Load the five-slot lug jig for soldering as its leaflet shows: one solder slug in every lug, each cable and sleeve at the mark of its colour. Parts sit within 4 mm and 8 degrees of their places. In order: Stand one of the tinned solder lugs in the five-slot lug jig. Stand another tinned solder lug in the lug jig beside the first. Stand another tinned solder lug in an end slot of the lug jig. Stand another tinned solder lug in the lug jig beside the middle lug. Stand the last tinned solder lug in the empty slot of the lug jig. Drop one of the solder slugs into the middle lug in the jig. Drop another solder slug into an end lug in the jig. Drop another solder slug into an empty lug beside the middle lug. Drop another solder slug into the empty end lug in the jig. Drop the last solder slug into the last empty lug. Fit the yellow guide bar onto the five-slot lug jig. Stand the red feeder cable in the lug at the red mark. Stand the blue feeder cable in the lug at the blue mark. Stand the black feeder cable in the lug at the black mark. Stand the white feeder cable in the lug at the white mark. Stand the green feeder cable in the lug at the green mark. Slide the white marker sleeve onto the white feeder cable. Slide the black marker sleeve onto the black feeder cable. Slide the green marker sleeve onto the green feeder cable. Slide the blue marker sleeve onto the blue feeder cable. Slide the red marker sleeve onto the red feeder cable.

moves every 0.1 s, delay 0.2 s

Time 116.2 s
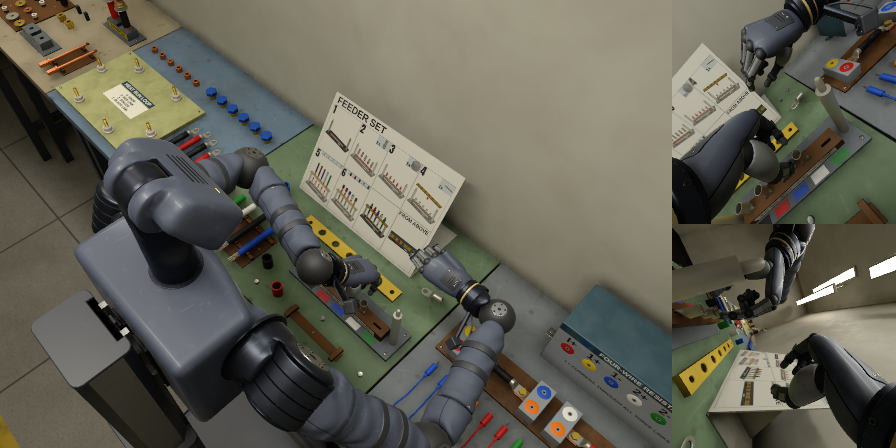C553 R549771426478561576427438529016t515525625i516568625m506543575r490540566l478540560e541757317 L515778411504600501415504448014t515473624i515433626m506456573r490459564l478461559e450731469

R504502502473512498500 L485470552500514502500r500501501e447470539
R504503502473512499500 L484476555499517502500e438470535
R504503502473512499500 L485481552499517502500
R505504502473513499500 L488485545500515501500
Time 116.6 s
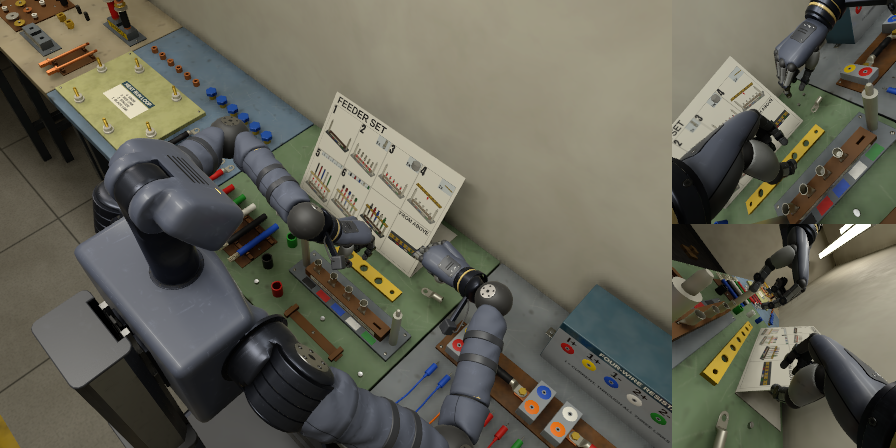C553 R552773426491587549433458562016t515525625i516568625m506543575r490540566l478540560e550747316 L510763430502600501408502461014t515473624i515433626m506456574r490460566l479461560e429718484

R505505502474514498500 L491489537500512501500
R505505502474516497500 L493492528500509501500
R505506502475517497500 L495495519500506501500
R505507502478519496500 L497498510
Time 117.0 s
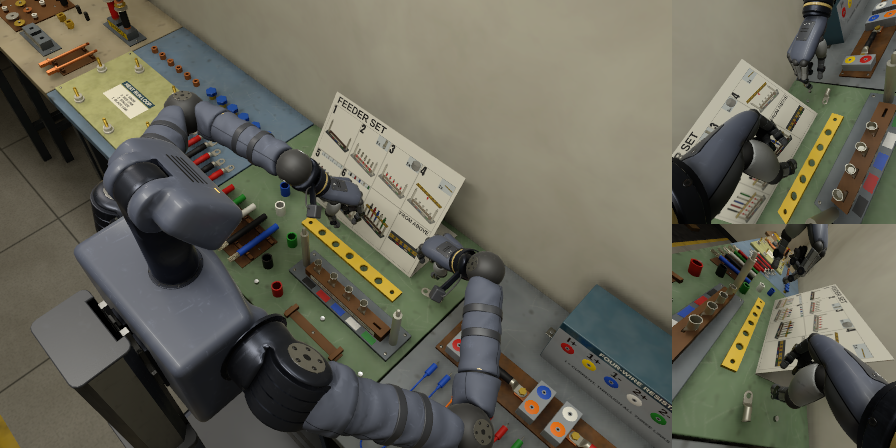C553 R554776425500599512447490584016t515525625i516568625m506543575r490540566l478540560e556739325 L505757448500600500402501481014t515473624i515433626m506456574r490460566l479461560e411712488

R506508501481522494500
R506509500486524491500
R505510500491525488500
R505511499497525485500
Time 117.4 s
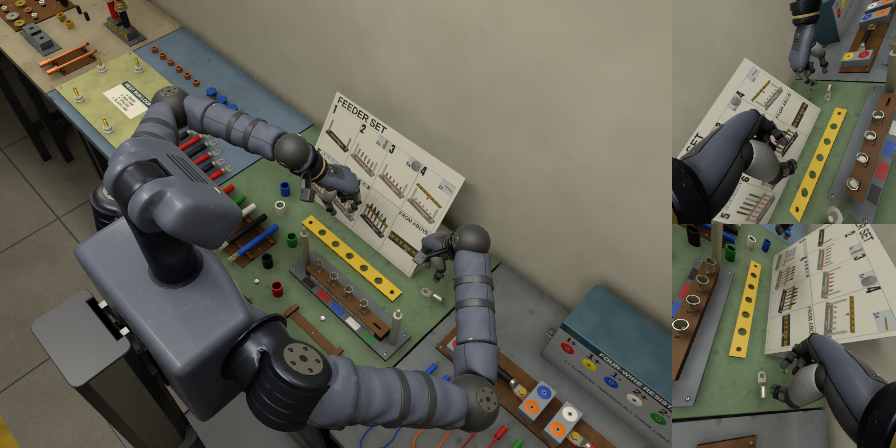C553 R557779425506598480475521595016t515525625i516568625m506543575r490540566l478540560e557735334 L504756452500600500401500484014t515473624i515433626m506456574r490460566l479461560e409711489

R504510499502524483500
R503511497506523482500
R503512498508522482500
R503513498508520483500
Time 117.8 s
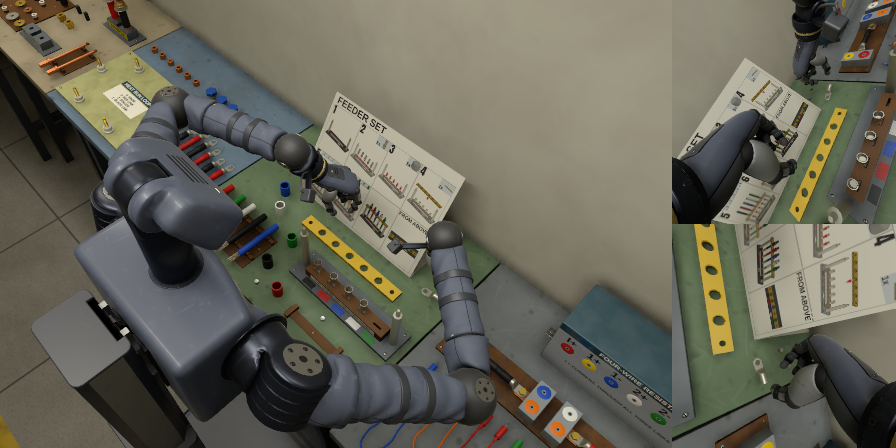C553 R560784424521594473521522595016t515525625i516568625m506543575r490540566l478540560e556738334 L504756452500600500401500484014t515473624i515433626m506456574r490460566l479461560e409711489

R502513499507519484500e491514504
R501513500506517486500e491513508
R501514500504513489500
R501515500502507494500
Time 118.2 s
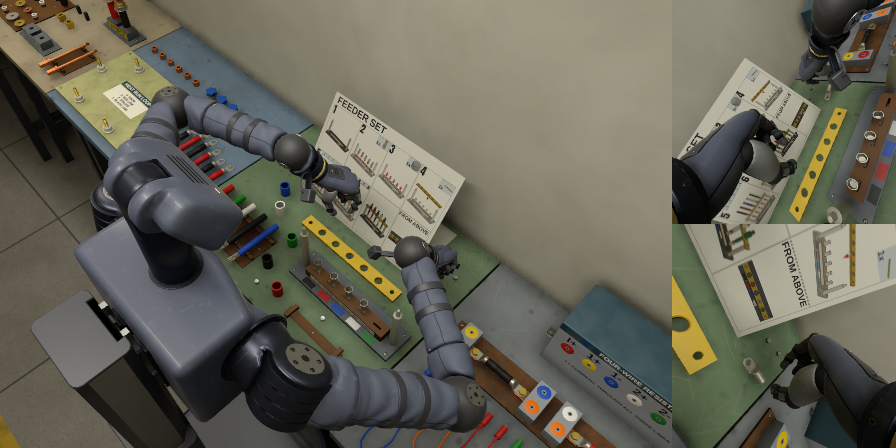C553 R561789423534591476547506588016t515525625i516568625m506543575r490540566l478540560e552744335 L504756452500600500401500484014t515473624i515433626m506456574r490460566l479461560e409711489

R500515500
R500510500
hold
hold
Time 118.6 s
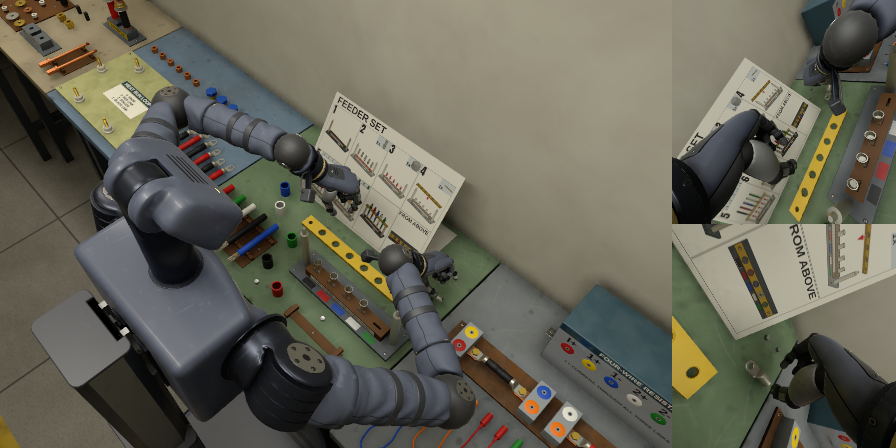C553 R561795423538589475555500583016t515525625i516568625m506543575r490540566l478540560e549748337 L504756452500600500401500484014t515473624i515433626m506456574r490460566l479461560e409711489

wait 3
R500499499
hold
hold
R501500500
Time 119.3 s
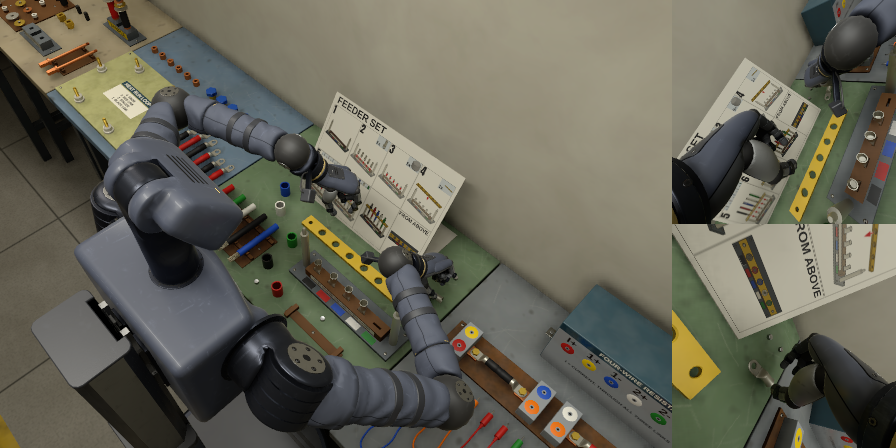C553 R562795423538589475555500583016t515525625i516568625m506543575r490540566l478540560e550747336 L504756452500600500401500484014t515473624i515433626m506456574r490460566l479461560e409711489

hold
R500500500500501499500
R499504500500505499500
R499508499499508500500
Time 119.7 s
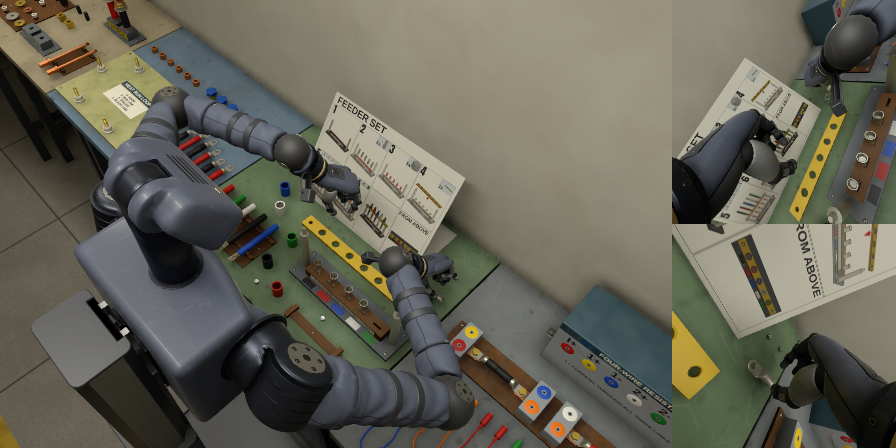C553 R562795423538589475556499583016t515525625i516568625m506543575r490540566l478540560e550747337 L504756452500600500401500484014t515473624i515433626m506456574r490460566l479461560e409711489

R499511499499507500500
R499512499500506500500
R499511500500504500500
R500509500
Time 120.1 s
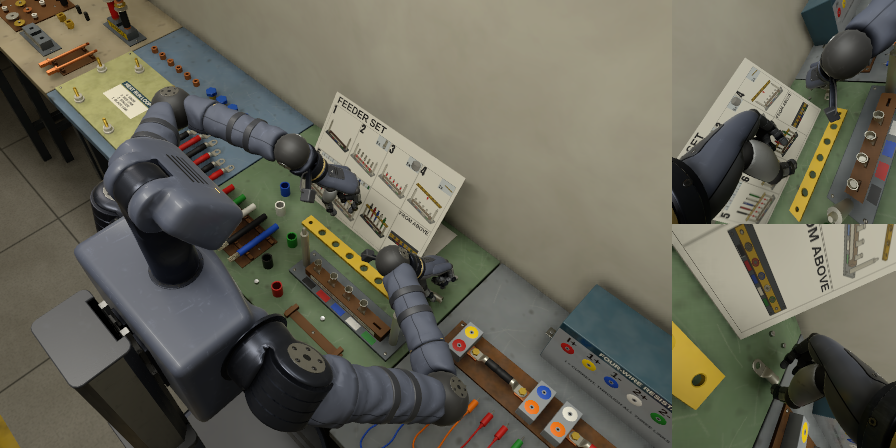C553 R561800423536589470564500577016t515525625i516568625m506543575r490540566l478540560e547750339 L504756452500600500401500484014t515473624i515433626m506456574r490460566l479461560e409711489

R500507500
R500505500
R500503500
hold
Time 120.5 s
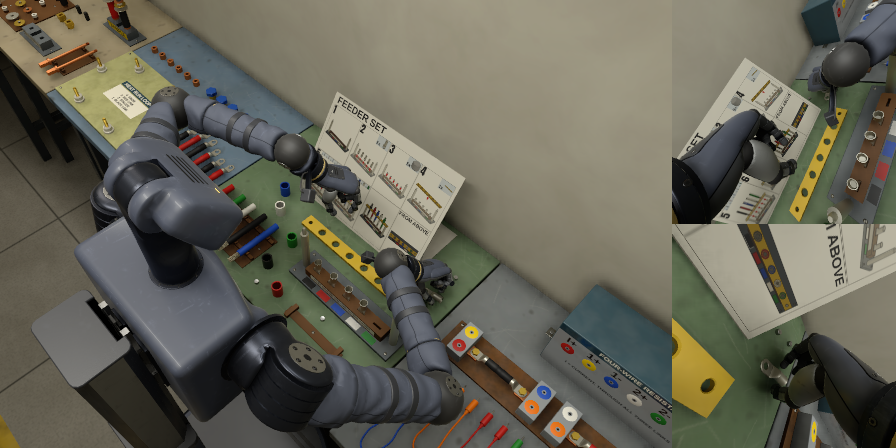C553 R562802423535588470565500576016t515525625i516568625m506543575r490540566l478540560e546751340 L504756452500600500401500484014t515473624i515433626m506456574r490460566l479461560e409711489

hold
Rt500505500i500497500
Rt500506500i500496500
Rt500506500
Rt500505500i500496500
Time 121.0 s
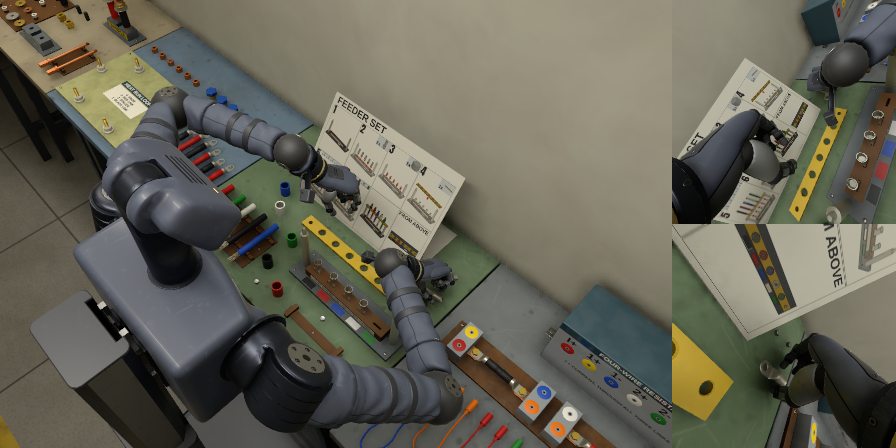C553 R562802423536589470565499576011t515529625i516566625m506543575r490540566l478540560e546751340 L503756452500600500401500484014t515473624i515433626m506456574r490460566l479461560e409711489

Rt500505500i500496500
Rt500505500i500496500
Rt500505500i500496500
Rt500503499i500498499
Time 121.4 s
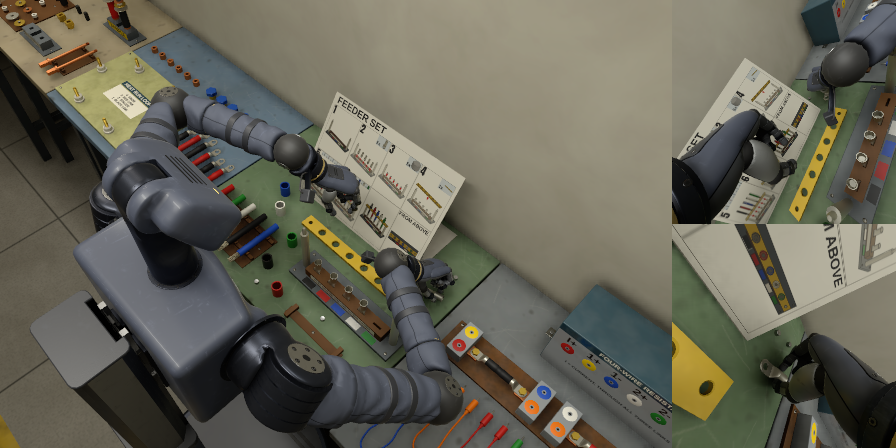C553 R562802423536589470565499576004t515534625i516563626m506543575r490540566l478540560e546751340 L503756452500600500401500484014t515473624i515433626m506456574r490460566l479461560e409711489

Rt501507497i501493498m500500498r500500498l501500499
Rt501510496i501490497m500500497r500500497l501500497
Rm500500497
Rm500500497r500500497l501500497
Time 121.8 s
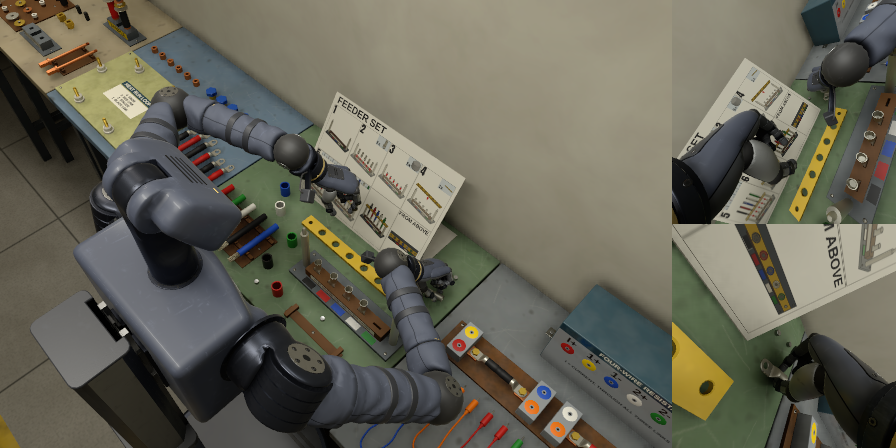C553 R562802423536589470565499576002t515536624i516561625m506544573r490540564l479540558e546751340 L503756452500600500401500484014t515473624i515433626m506456574r490460566l479461560e409711489

Rm500500497r500500497
Rm500500497l500500498
Rm500500497r500500497l500500498
L502500501
Rm500500497r500501497l500501498 L509498501
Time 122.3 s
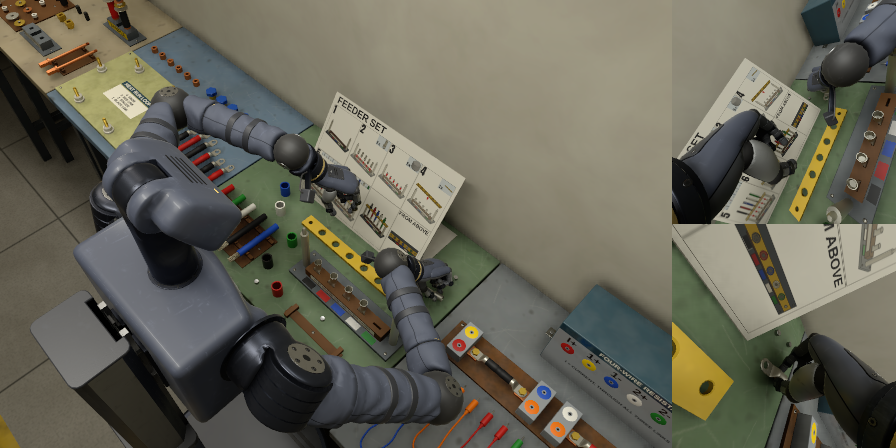C553 R562802423536589470565499576002t515536624i515561625m506544569r490540560l479540555e546751340 L503756452500600500401500484014t515473624i515433626m506456574r490460566l479461560e409711489

L516495499
Ri502490497m500500497l500501498 L513492487502500499500
L506492474506500497500
Rm500501497r499501499 L500495472515501494500
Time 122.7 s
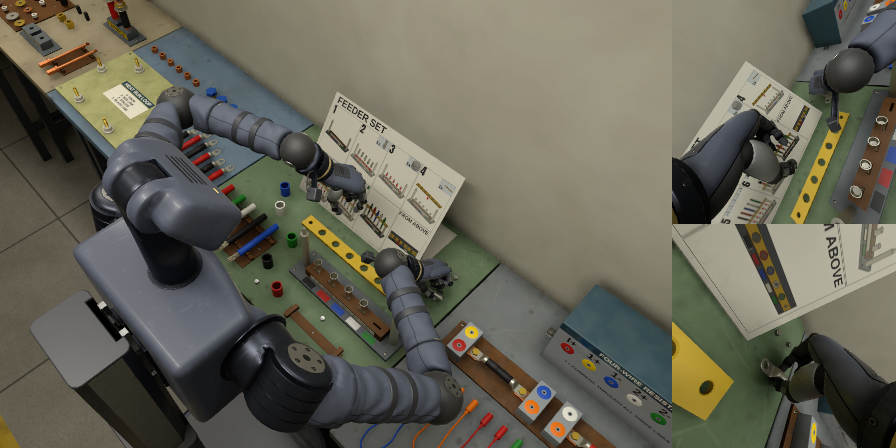C553 R562802423536589470565499576002t515536624i516561625m507544565r490541557l479541552e546751340 L508753449501600502401501484014t515473624i515433626m506456574r490460566l479461560e415711488

L496498476523501492500e527498495
L494500480526501490500
R499502499r500501499l500501499 L495501482527501489500
R499495499 L495501483528501488500
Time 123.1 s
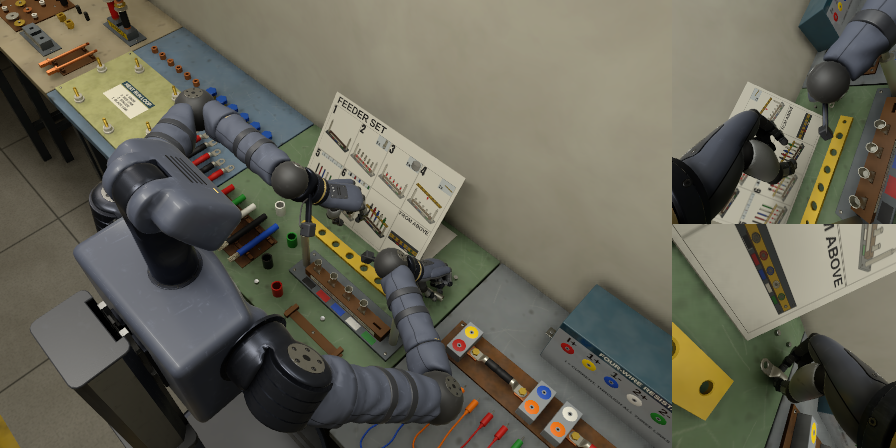C553 R562802423536589470565499576002t515536624i516561625m507545563r490541557l478541552e546751340 L507752440512595530402516488014t515473624i515433626m506456574r490460566l479461560e426711486

R499485499500501501500 L495501484529501488500
R498471500499505503500e507489506 L494502485528501489500e540506480
R495464500498508506500 L493502485527501489500e539505479
R492467502498510507500 L495502488522501491500e530509480
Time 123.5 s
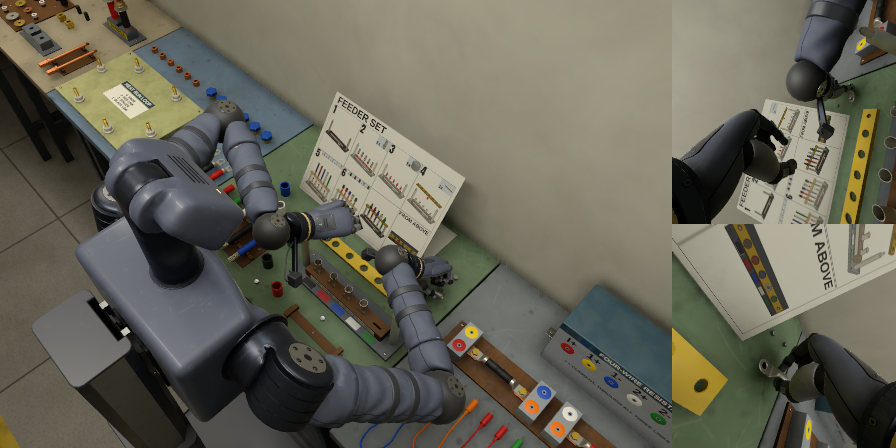C553 R561796423533589468567502574002t515536624i516561625m507545563r490542556l478542551e547749341 L505752435527571565406535500014t515473624i515433626m506456574r490460566l479461560e442715479

R491475502498510508500 L497503491516501494500e501541487
R491479502498510508500 L497503495513500495500e485553491
R490479501497510507500 L495502497513500495500e485543491
R487478501497512509500 L496502493516501494500e490534488
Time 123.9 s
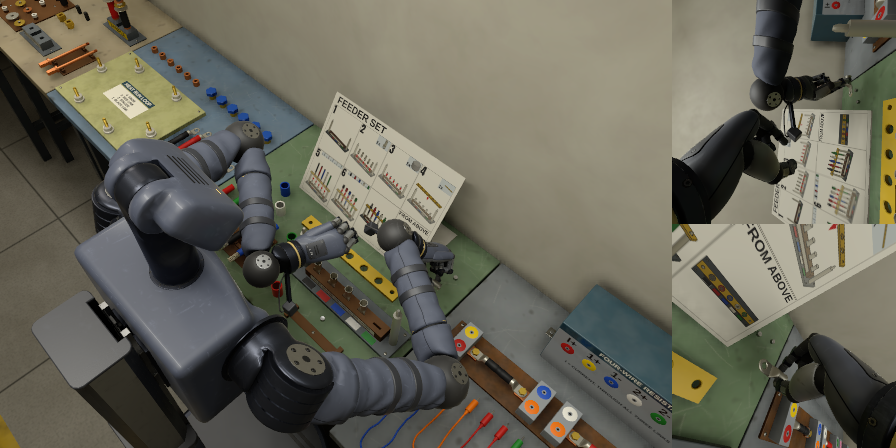C553 R557784423517591462577512563002t515536624i516561625m507545563r490542556l478542551e548746347 L504752431535548581411543512014t515473624i515433626m506456574r490460566l479461560e446728473

R483475502497516512500e502484523 L495504488520501492500e493533485
R479473502496519515500e516458523 L493505483522501491500e494532482
R475472501495522516500e522442521 L488505475519501492500e494535477
R473474500495524517500e517446517 L485507469513501494500e493537473
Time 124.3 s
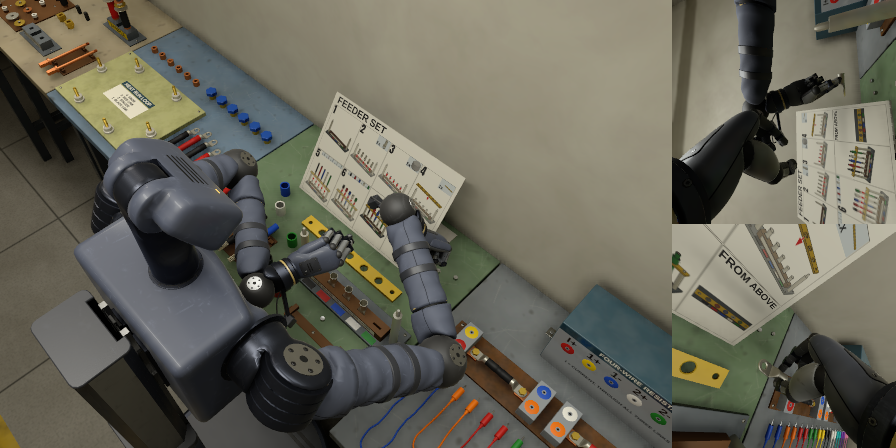C553 R548774423493590457585528544002t515536624i516561625m507545563r490542556l478542551e550737356 L501752426539520590416547526014t515473624i515433626m506456574r490460566l479461560e443743466

R469479500495524518500e508461513 L489512472506500497500e490534474
R467484500495524518500e503475510 L496515480502500499500e487526480
R466489500496524518500e501485506 L503515494e484518490
R464494501496523518500e502489503 L507512504e484511498
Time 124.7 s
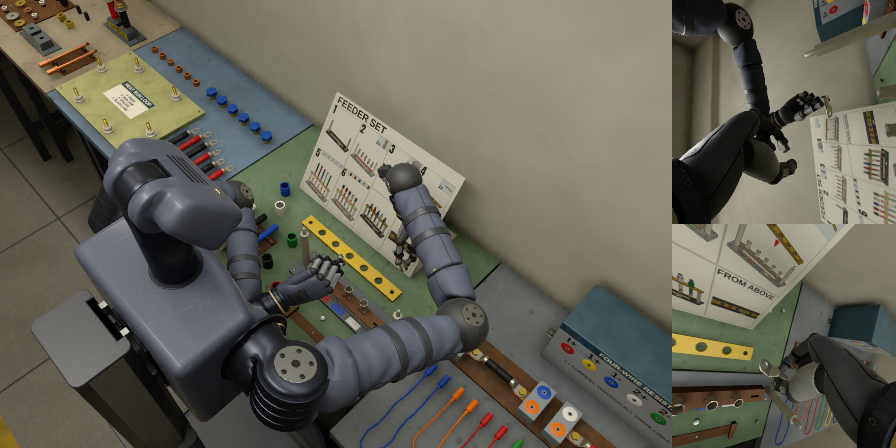C553 R534764423456580459585552511002t515536624i516561625m507545563r490542556l478542551e554720363 L497756415540507591418548532014t515473624i515433626m506456574r490460566l479461560e439757456

R463500501496521517500e502493500 L505506505e490505501
R464505500496520516500e502497497 L502502502
R468510499497517513500e502499496
R473512499497514510500e501504496
